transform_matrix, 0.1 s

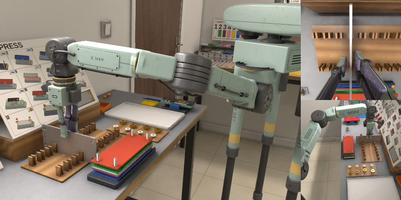R 788 -227 941, 0 0 -100, -87 -49 0, 18. Base. Camera 1034 572 1306, -54 -78 -31, -83 56 3
matrix: 0.491 -0.871 -0.002 0.788 -0.871 -0.491 -0.004 -0.227 0.003 0.003 -1.000 0.941; gripper: 0.018
base: 0.000 0.000 0.000

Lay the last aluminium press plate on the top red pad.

matrix: 0.491 -0.871 -0.002 0.788 -0.871 -0.491 -0.004 -0.227 0.003 0.003 -1.000 0.942; gripper: 0.000
